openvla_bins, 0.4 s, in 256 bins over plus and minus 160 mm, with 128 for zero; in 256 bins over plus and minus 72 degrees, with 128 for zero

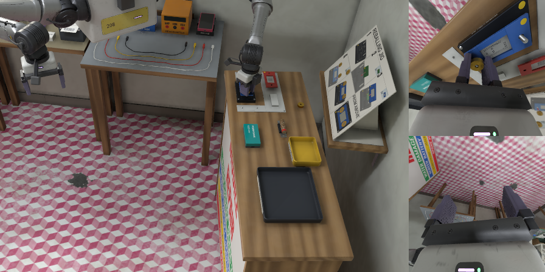R -497 -159 1479, -1 72 70, -94 24 -26, 94. L 172 -186 1900, -5 70 71, 69 -49 53, 25. Base. Camera 1262, 5 -70 -71

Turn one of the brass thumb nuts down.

128 128 128 128 128 128 255 128 128 128 126 160 161 107 128 128 128
